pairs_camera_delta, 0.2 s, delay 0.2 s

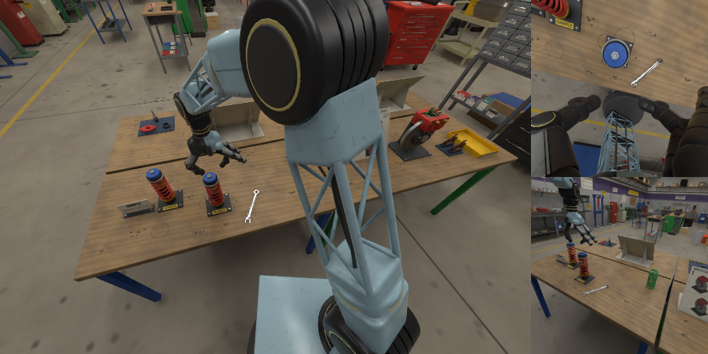R -211 -34 796, 0 65 76, 88 -36 31, 60, tips 0 -42 167, 30 124 157, 0 41 169, -30 125 157. Camera 935, 0 -65 -76

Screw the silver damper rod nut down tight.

done
